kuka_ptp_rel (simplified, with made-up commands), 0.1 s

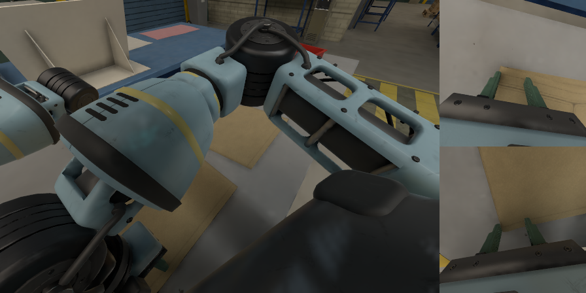R joints 137 -1 -95 116 -75 80 -87, 288 62 28, -9 -4 -99, 36 -93 1, 50. L joints 128 11 -97 62 68 -76 74, 733 106 32, 46 17 -87, 34 -94 0, 50. Torso joints 281. Base. Head -31 48. Camera 219 -40 380, 57 -34 -74, -51 -86 0

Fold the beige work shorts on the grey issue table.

R: PTP_REL {A1 -0.38, A2 -0.13, A3 -0.50, A4 -0.04, A5 -0.55, A6 -0.31, A7 0.06}
R: GRIP(50.1)
L: PTP_REL {A1 -0.45, A2 -0.07, A3 -0.06, A4 -0.05, A5 -0.36, A6 0.28, A7 0.21}
